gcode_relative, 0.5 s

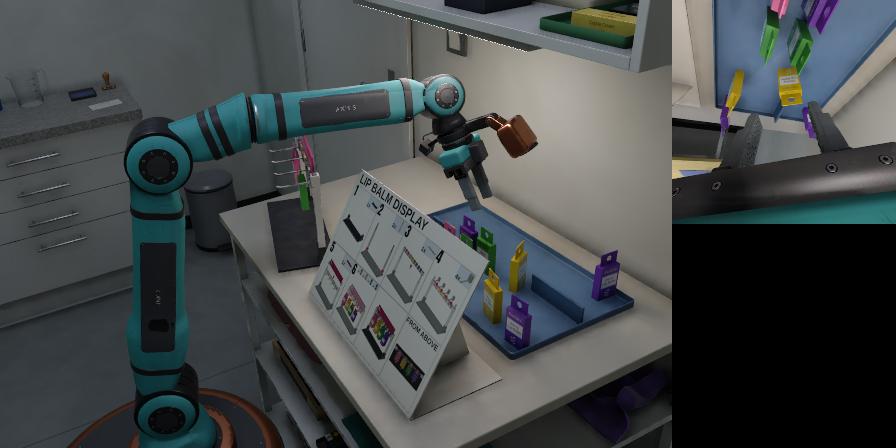R 702 -335 202, 15 -40 -91, 91 41 -3, 53. Base. Camera -151 -1142 809, 46 74 -49, 82 -56 -8

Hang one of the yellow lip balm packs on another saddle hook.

G91 G1 X23.1 Y-40.4 Z-52.0 A0.4 B-1.1 C-3.9 S53.3
